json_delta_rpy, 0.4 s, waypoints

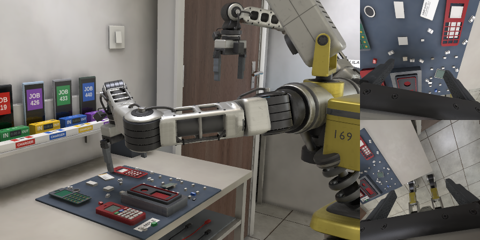R 401 -44 332, 0 0 -100, 0 -100 0, 110. L 458 336 99, -4 -16 -99, -1 -99 16, 110. Base. Camera -486 1020 466, 71 -67 -20, -68 -73 2

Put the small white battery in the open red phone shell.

{"right": {"position": {"x": 0.0, "y": -0.1, "z": -0.1}}, "left": {"position": {"x": 39.4, "y": -27.7, "z": 9.6}, "rotation": {"roll": 9.4, "pitch": -2.5, "yaw": -3.4}}}
